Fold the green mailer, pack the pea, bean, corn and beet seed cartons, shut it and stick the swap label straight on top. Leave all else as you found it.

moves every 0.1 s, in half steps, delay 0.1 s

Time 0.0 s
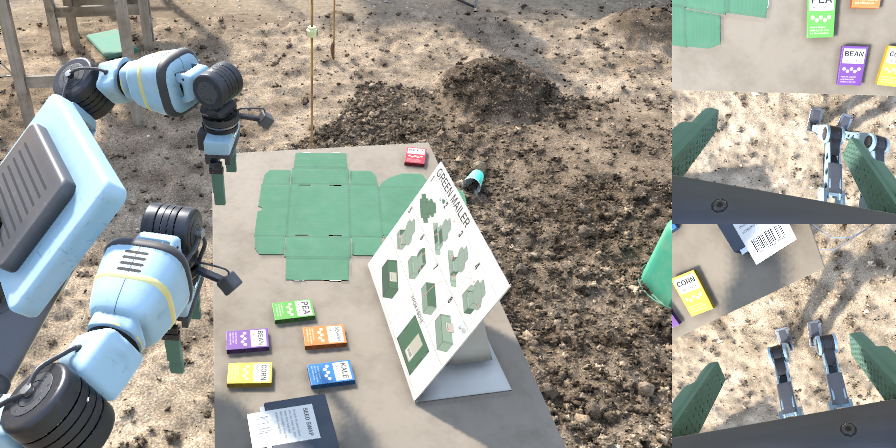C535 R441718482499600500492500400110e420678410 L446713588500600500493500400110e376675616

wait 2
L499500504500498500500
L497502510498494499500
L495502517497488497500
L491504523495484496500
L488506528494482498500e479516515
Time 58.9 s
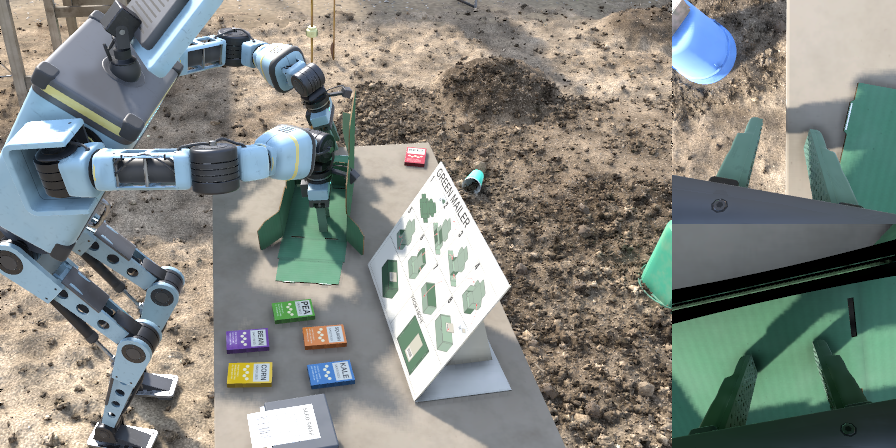C535 R493783655509600499493500400050e440710599 L501782752536593505493508401046e427732802

L502514465
L502514463
L501514473
L503512484
L502502486493502502500
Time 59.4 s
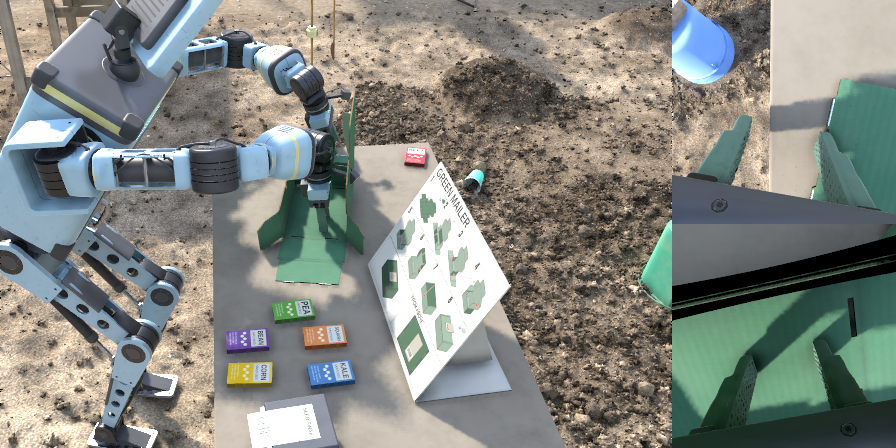C535 R493783655509600499493500400050e440710599 L501782747536593505493508401056e429732800

L503490484487502502500
L503474482479502502500
L503462476472502502500
L501458459474502503500e499484504
L503460445477502502500
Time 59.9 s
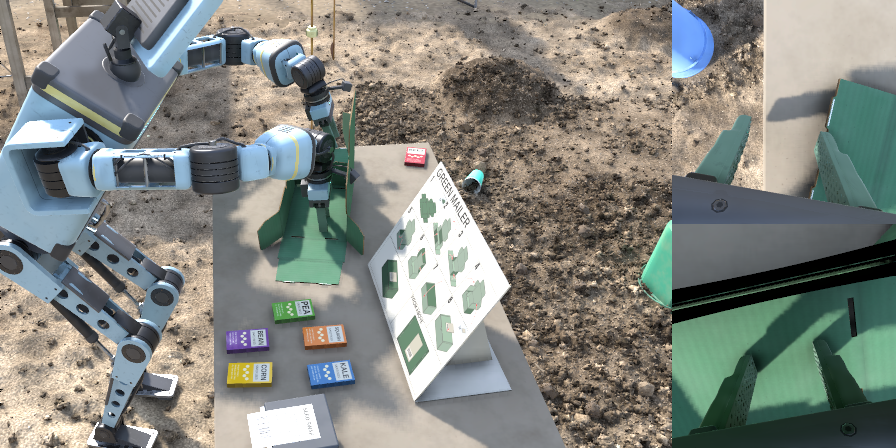C535 R493783655509600499493500400050e440710599 L501776746534594492493494400057e427731802

L506472421479502502500
L512492401479500502500
R505504497500500500500 L505508539509498498500
hold
hold
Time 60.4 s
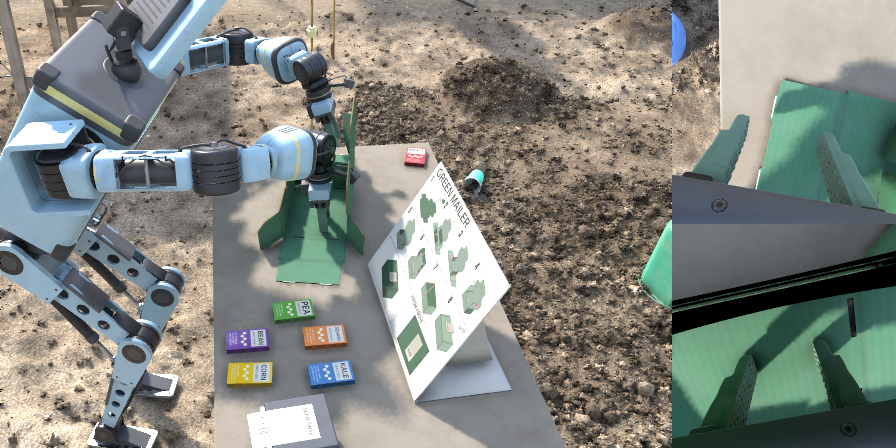C535 R494783655509600499493500400050e440710599 L502772742534593486493488401060e427730802

hold
hold
R500510500
R500514500 L498502506
R500520500 L494504521
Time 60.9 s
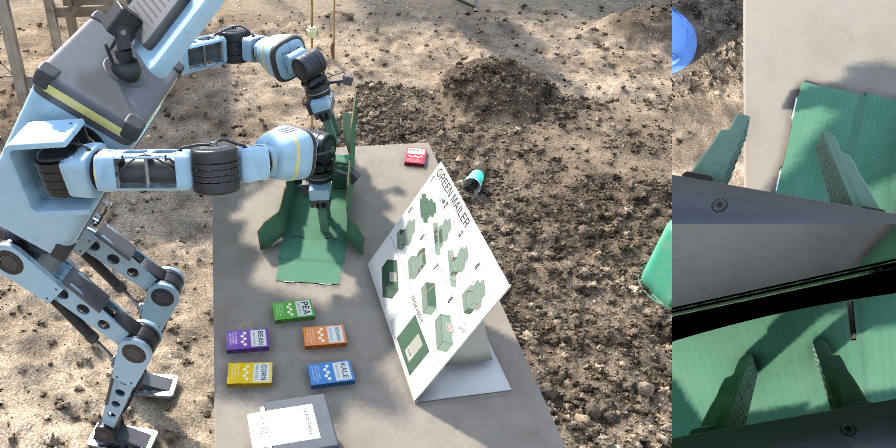C535 R494783655509600500493500400050e440710599 L501771742534593486493488401060e427730802

R498526501 L489508538502500501500
R489526516 L486510550504500501500
R478526533 L483512551
R469528549 L483512553502502501500
R466528555 L482510555504502501500
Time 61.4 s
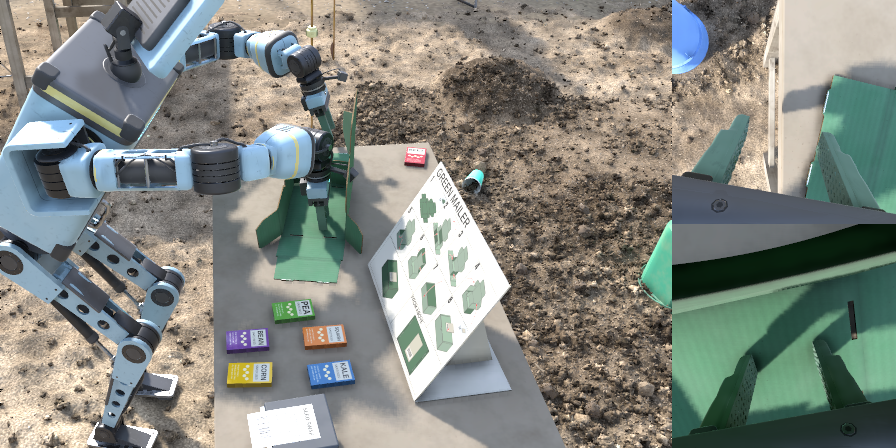C535 R493783658510599499493500400051e440710600 L497773753534593488493490401060e420729807

R464528554e504508528 L484510556
R464528554e503502532 L484510554502500501500
R465528550 L485510552504500501500
R468528547 L487508544
R478528527 L493506525
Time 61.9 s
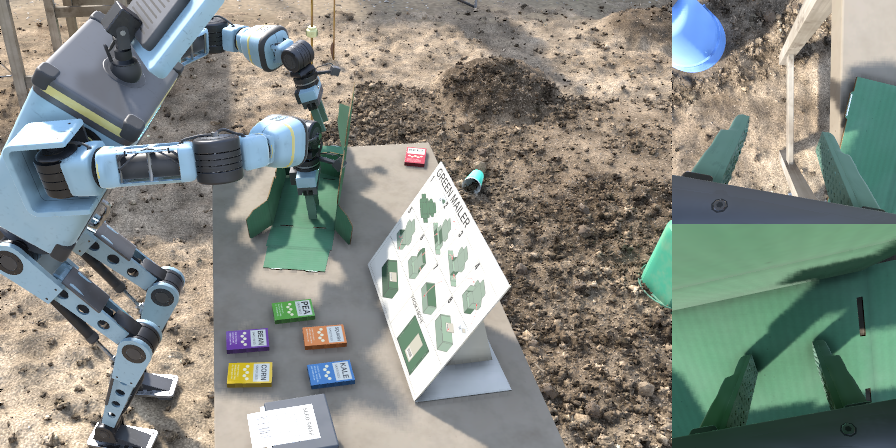C535 R486783669511599499492500400050e440709607 L492775767533594491492493401060e410727814

R488528511 L499504510
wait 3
R493526504
hold
L499500502
hold
hold
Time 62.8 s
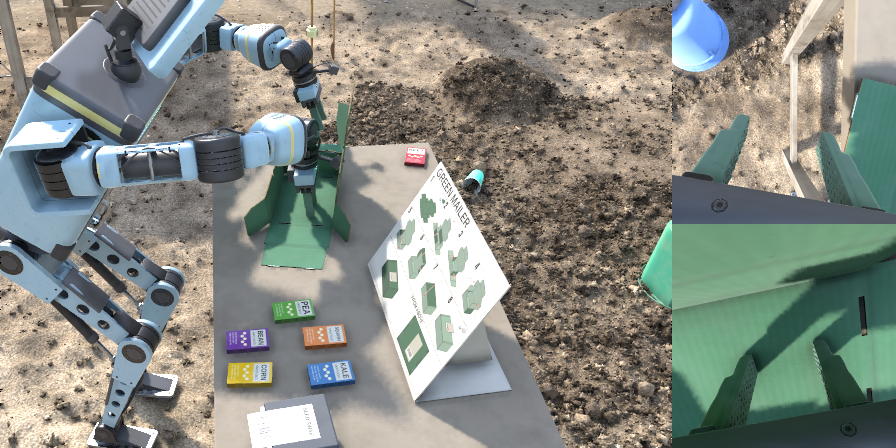C535 R485783671510599499492500400050e441709608 L491775770533594491492493401060e407726815

hold
L502520492
L501538482496502501500
L501544475494502500500e507504496
L501538475494502500500
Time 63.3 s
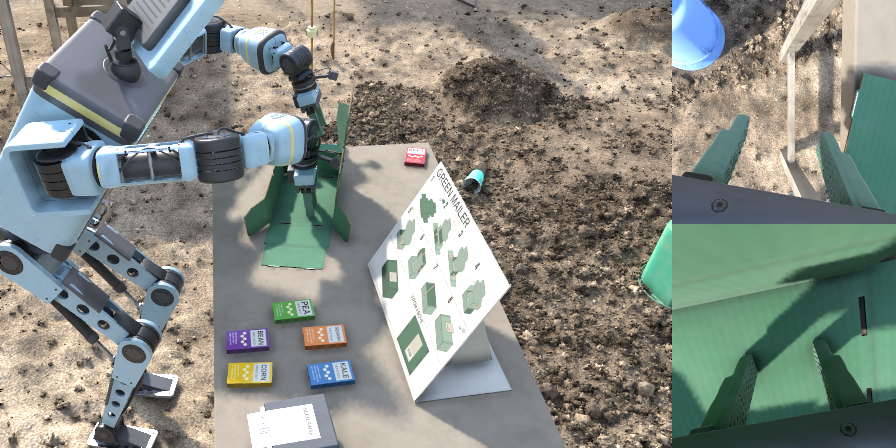C535 R485783671510599499492500400050e441709608 L491780767533594489491491401060e408727815

L502524471
L498512470496500501500
L500488477494500500500
L501472484491500502500
L499462481
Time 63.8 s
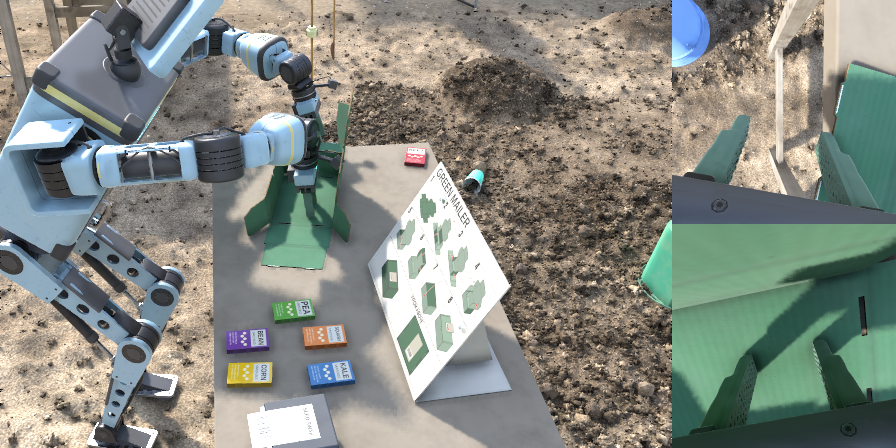C535 R485783671510599499492500400050e441709608 L491781761533593484491486401058e410728814

L501460475
L502458463
L506458450498500501500
L517470428491500502500
L526490412485500500500
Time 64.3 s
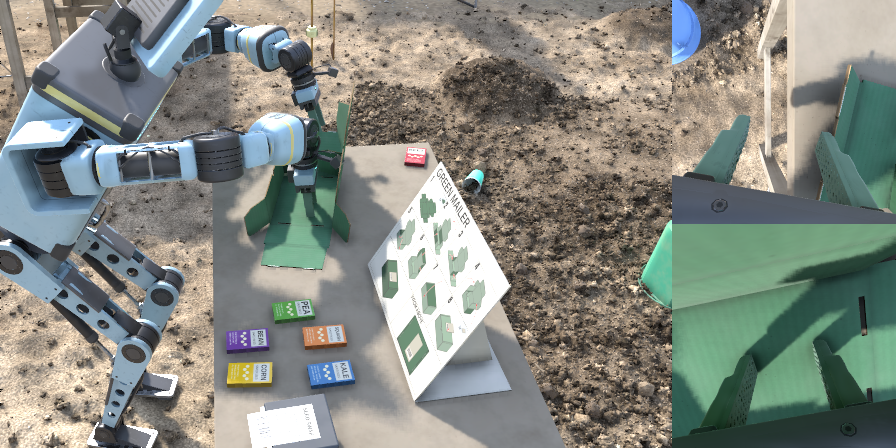C535 R485783671510599499492500400050e440709608 L491771753532593482491484402059e413727812

L520512408481500501500e544514471
L510530413483500501500
L503540430494500500500
L501542452509500498500
L501540469517500499500
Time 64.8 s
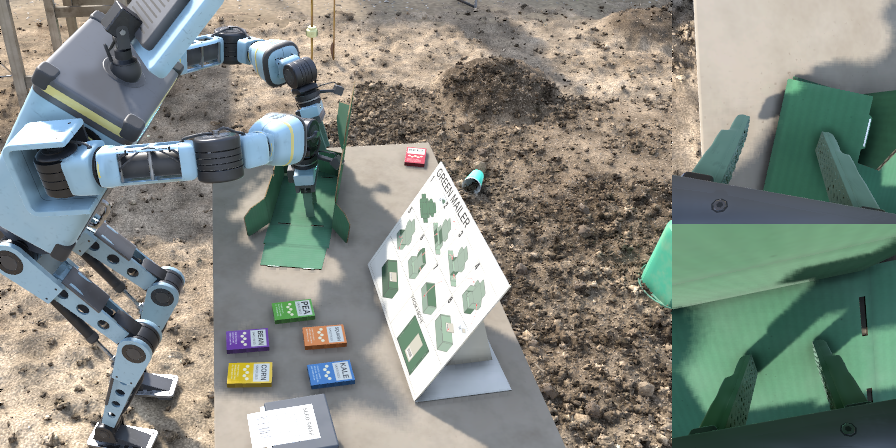C535 R485783671510599499492500400050e440709608 L494776731531591473491474404059e424731804

L500536477519500499500
L498522472513500498500
L497510466509500498500
L499508475
L501504488498500501500
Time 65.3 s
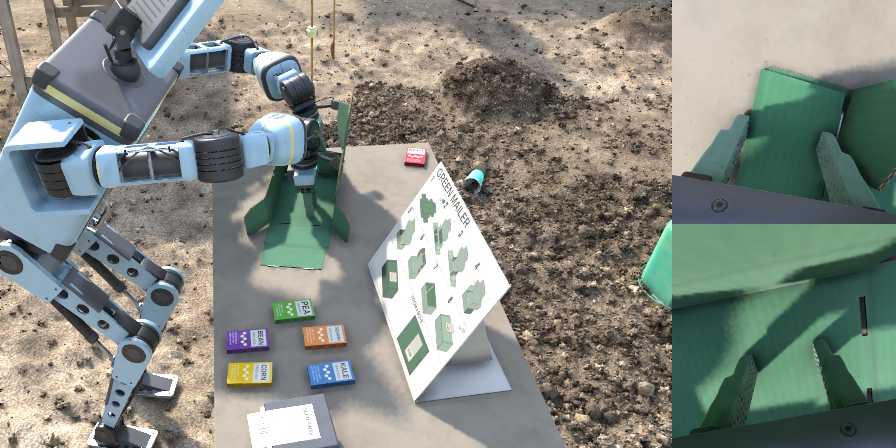C535 R485783671510599499492500400050e440709608 L493781725533593485491487401062e432734797

L502492494480502503500
L501480496465502505500
L501472498457500504500
L501470498455500504500e458492536
L501472498453502505500
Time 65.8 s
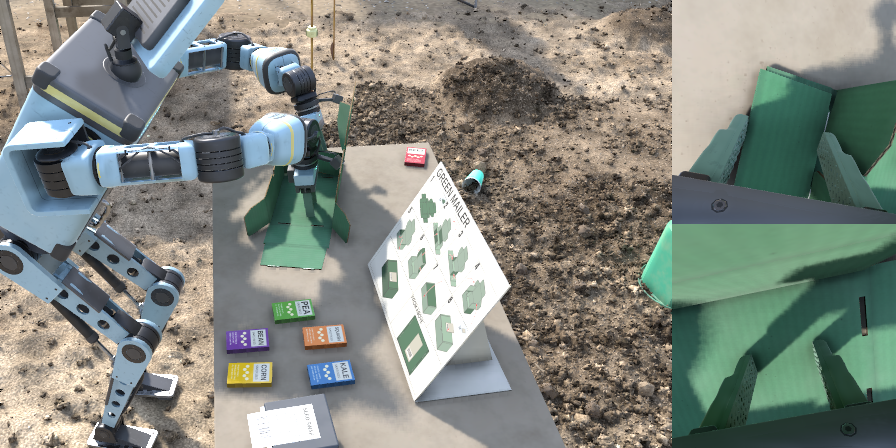C535 R485783671510599499492500400050e440709608 L493776725531587461492461408062e425734803

L501472496451502505500
L502470494449500504500
L502468492455500504500
L502470486485500502500
L500476477521500498500
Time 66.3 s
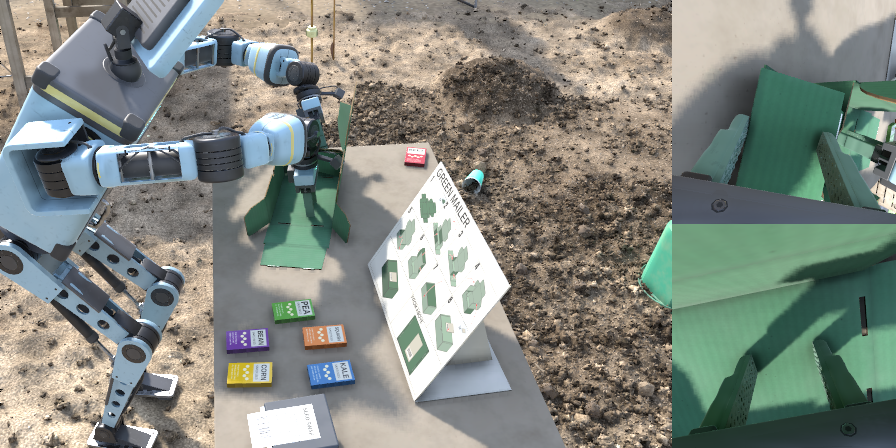C535 R485783671510599499492500400050e440709608 L493769724528569433493432427061e418734808

L501482469543500496500
L499486466547500495500
L500486458541498495500e564480450
L498490448532500497500e561484447
L498506443520500497500e549494452
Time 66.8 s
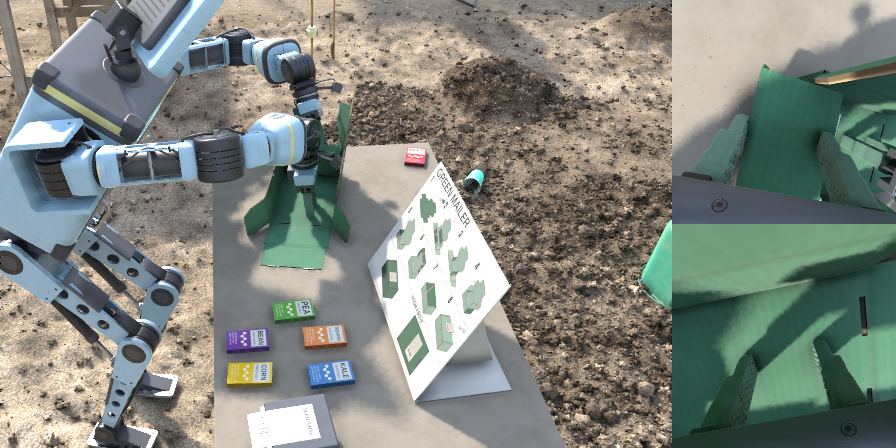C535 R485783671510599499492500400050e440709608 L492764715531587461492461408061e430731800

L498522449513500499500
L498534470523500498500
L499536487534500497500
L501524496525500499500
hold
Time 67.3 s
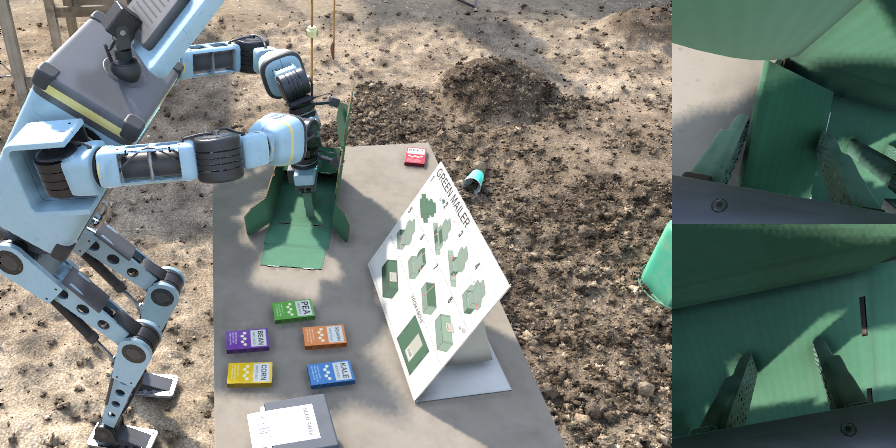C535 R485783671510599499492500400050e440709608 L491770705532593481491483402060e442730787

hold
hold
hold
L504510516511500499460
L506516529520500497460
L506520531521500498460
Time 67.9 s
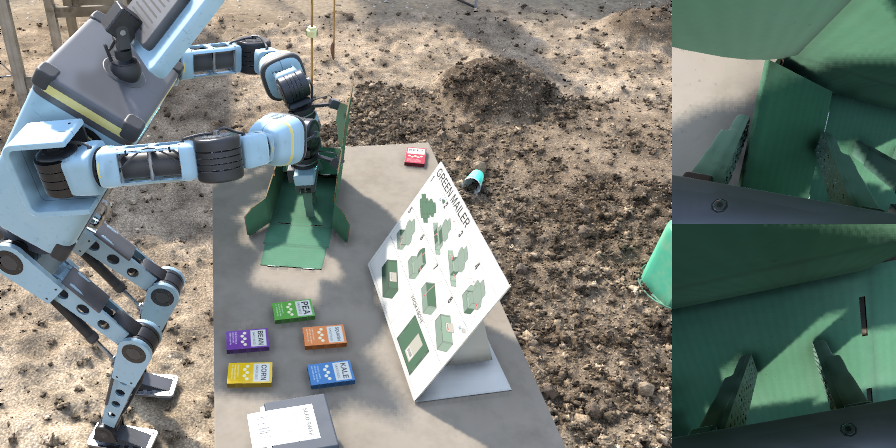C535 R485783671510599499492500400050e440709608 L491771706533593484491487401052e443730785

L504518522519500499472
R494528500 L504518516515500500500
L504524514
L503532511
L502540507
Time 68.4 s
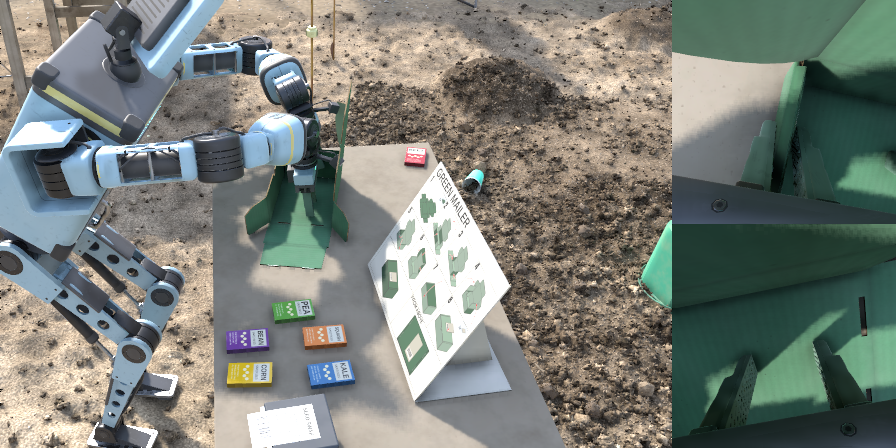C535 R485783671510599499493500400050e441709609 L492774710534594496490500400012e444730784

L503548505502498501496
L503548503
L501552502501500502500
L501556502e499514498
L501552502
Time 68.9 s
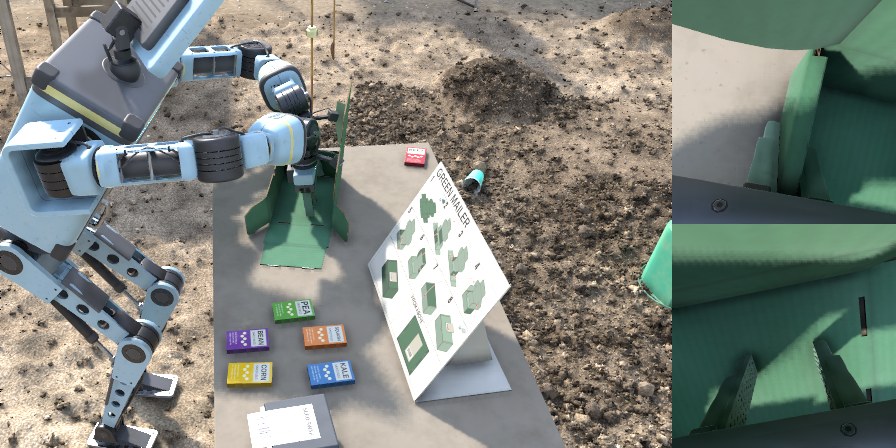C535 R485783671511599499493500400050e441709609 L492781711535594497491500400010e443733784

L501548502
hold
hold
R497502495501502504460 L502538501505502497500
R499480483503508505460 L500532500507502498500
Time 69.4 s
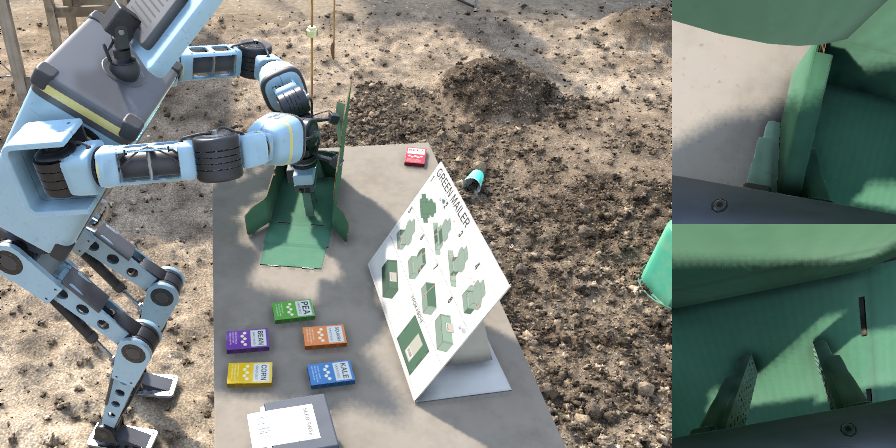C535 R485783671511599499493500400050e441709609 L492782711533594497491500400010e444732783

R496466455517524507460 L501530498507502498500
R485466429533538508500e479488379
R479476408543548510500e459500347
R483482401547552511500e444516347
R503488395544548515500e437526365
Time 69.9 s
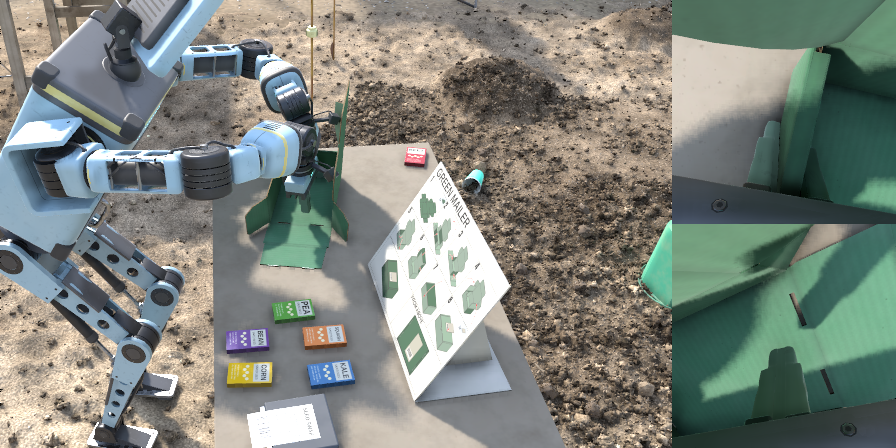C535 R482776657507598517467519408000e436707586 L492782711533594498490501400010e444732783

R527488393537540515500
R553494403529534515500
R574500417525530515500
R591508451515524513500
R599516481508518509500
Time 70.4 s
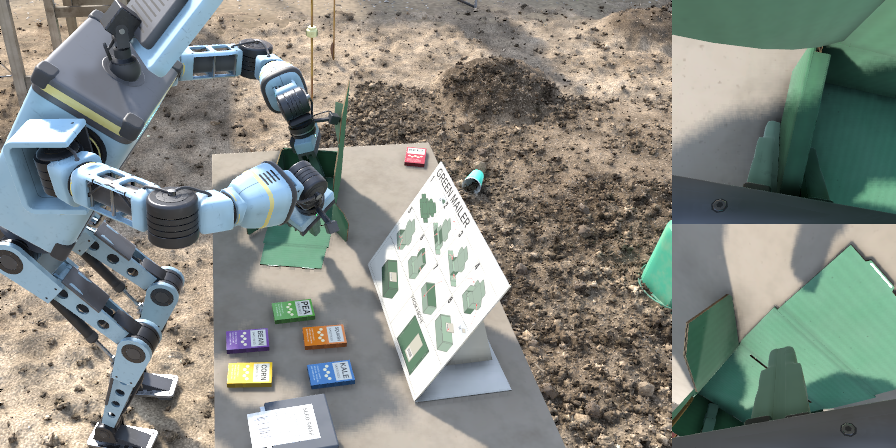C535 R493774629507588547431538439000e426718565 L492782711533594498490501400010e444732783

R593516516507512504500e550520579
R577516543510510503500
R536512556516506503500
R484508554525500501500 L501530498
R449504531527496493500
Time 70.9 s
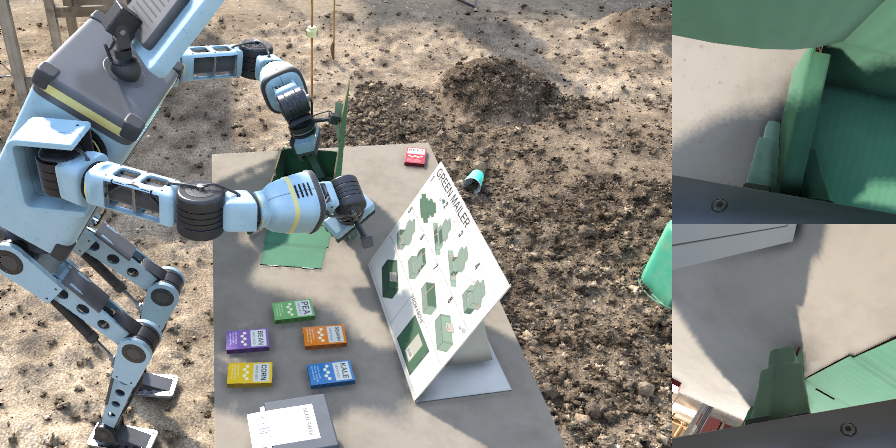C535 R510777636507583555424540449000e434723579 L492782711533594498490501400010e444732783

R419502527527490485500
R408504536518482474500e440516414
R410506553507474462500e448506435
R425510574494472457500e469494464
R449510562482478455500
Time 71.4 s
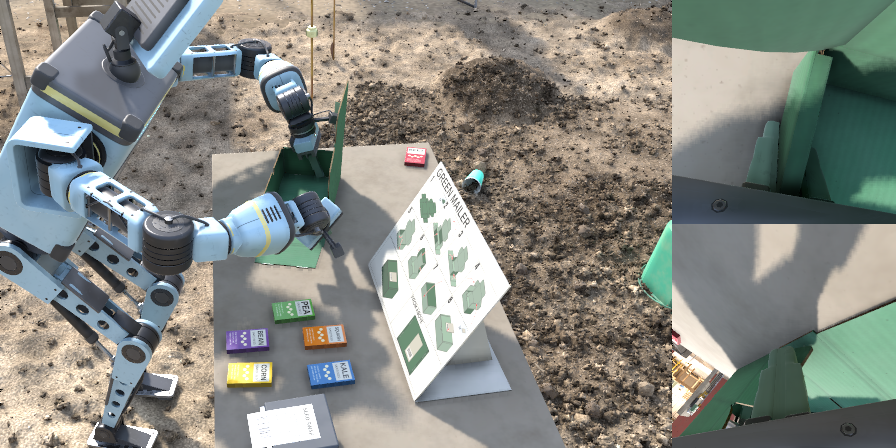C535 R490777641519571568443564448000e419726557 L491782711532595497489501401010e444732783

R467504555478488460500e508454507
R484508556480500469500e525442528
R496508557480508475500
R509512557483516480500
R524514555485522485500
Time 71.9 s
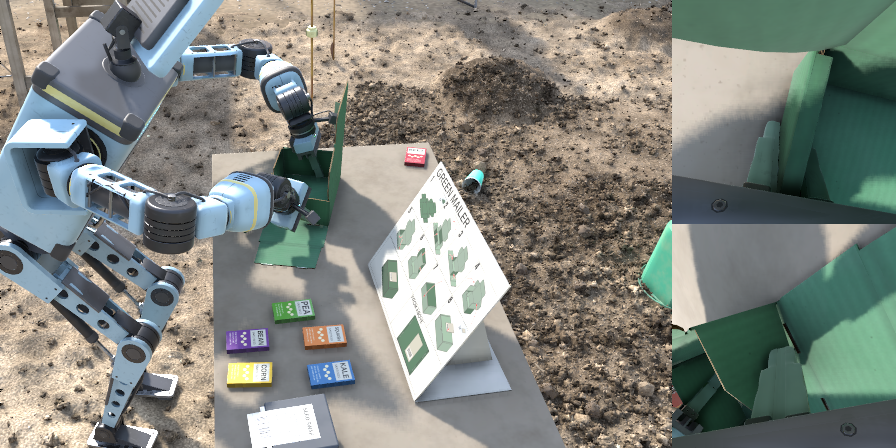C535 R484778655537574556465567434000e424716562 L491782711533595497489501401010e444732783

R535512545489522488500
R541508533492520491500
R530508517495512494500
R513504506e505498510
R482504499500500500500e497496495
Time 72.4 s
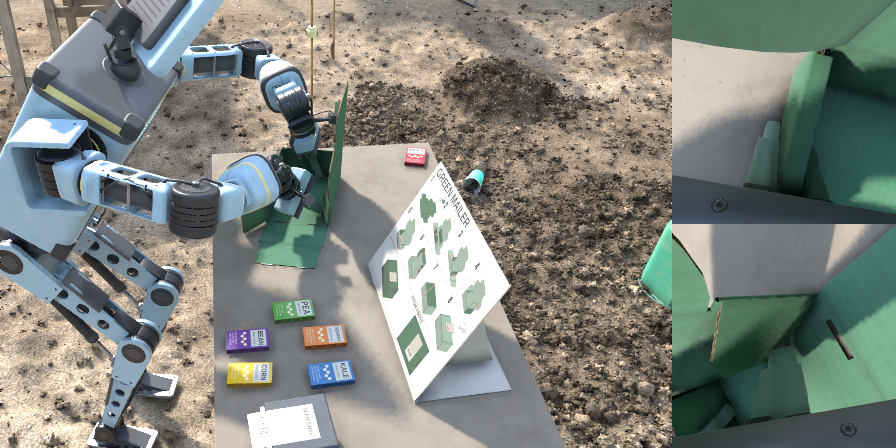C535 R491781665553574540461564434000e432719575 L491782711533595497489501401010e444732783

R451502496502498501500e489502480
R439502495e485506473
R441502495501496502500e487504480
R461490497492488512500e495472494
R485472494479480521500e504450514
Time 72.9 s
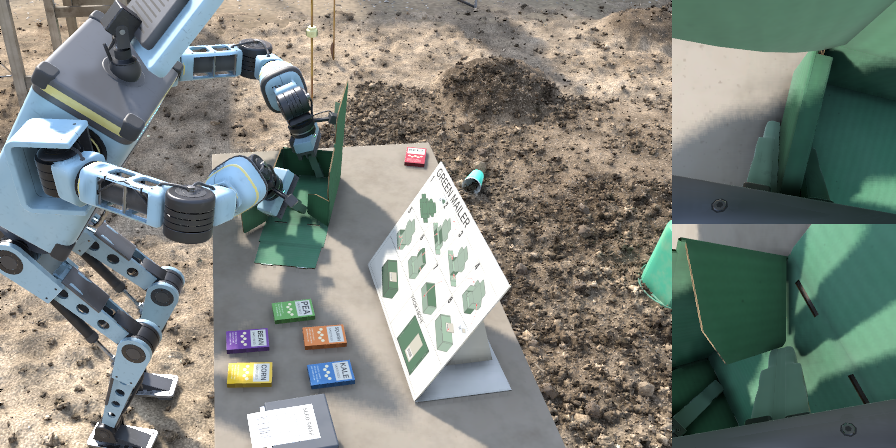C535 R479780665553574542462564434000e430719571 L491782711533595497489501401010e443732783

R493452494472472525500e507456519
R487442488466462530500e508474517
R470436481465452527500e507470519
R447432474466440517500e496456507
R430442469467434507500e489446501
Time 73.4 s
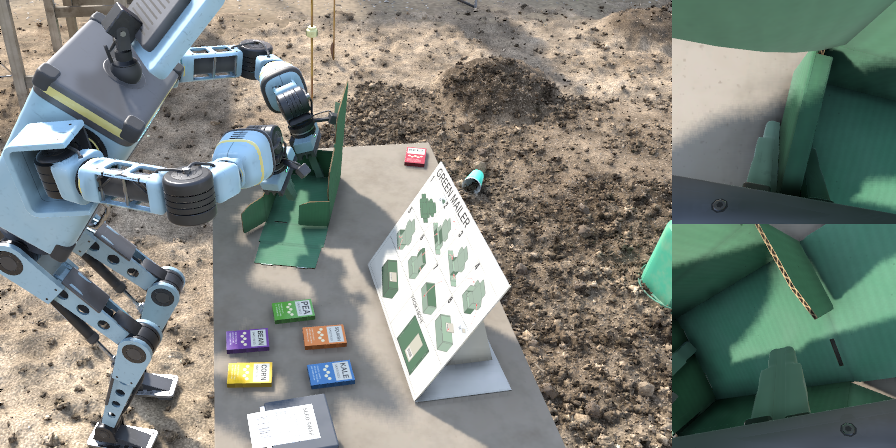C535 R473767662523592531474536410000e431709574 L491782711533595497489501401010e444733783

R416472474460436503500e496454513
R416496482454440499500e506460531
R418518489455442497500e511468541
R434544485461454497500e514488537
R467582476480478496500e511520512
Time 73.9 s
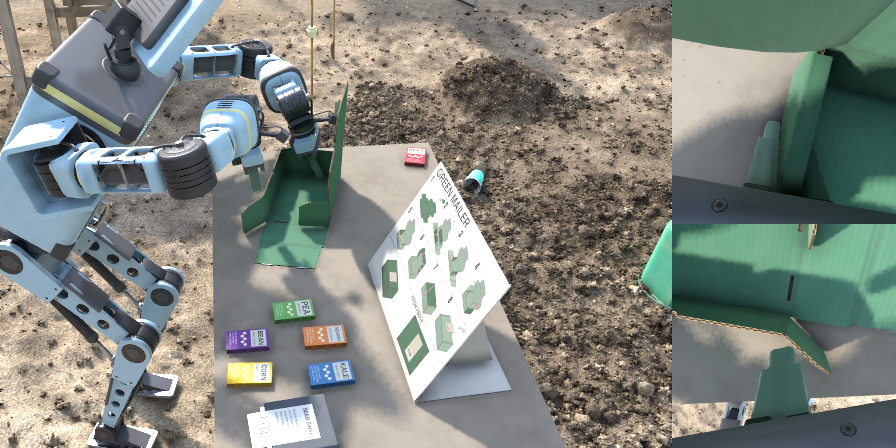C535 R451760656510599504530501405000e431697579 L491782711533594498489501401010e444732783

R499592466502502494500
R520556454518524487500
R535516450527538485500
R548502456534544491500
R560498472538544498500
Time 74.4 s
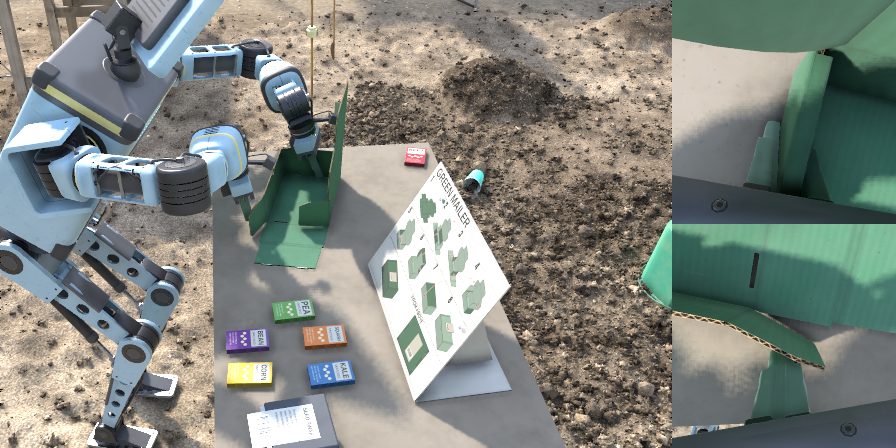C535 R451775645520598507520503402000e425706566 L491782711533594498489501401010e444732783

R567502486537540509500
R569506505534530518500e495532488
R570510531528514525500e521526523
R566514554517500528500
R550516571502496530500
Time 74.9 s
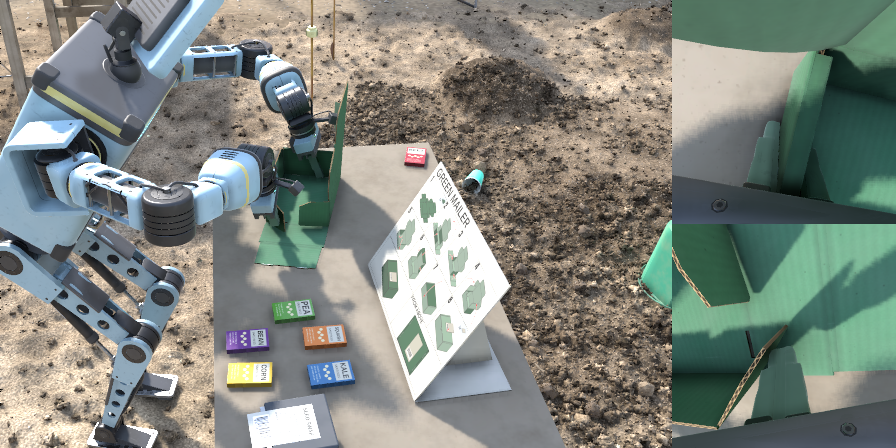C535 R466776646513595529491530405000e424713562 L491782711533594498489501401010e444732783

R526518574490496526500
R503514568485498516500
R486512554485498510500
R475510543488498507500
R477508531493500504500e511486534
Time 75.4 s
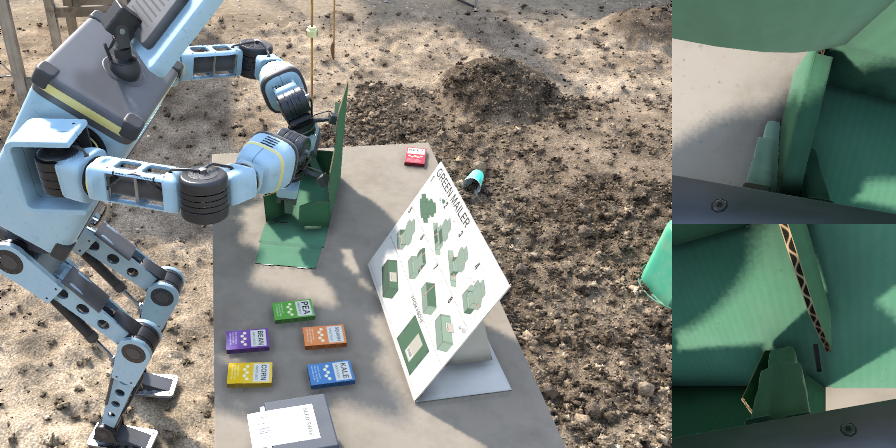C535 R471779663493597523489522403000e436716585 L491782711533594498489501401010e444732783

R487506515e504490514
R506504495
R525504470507500498500
R536504448515500492500
R526508432520502487500
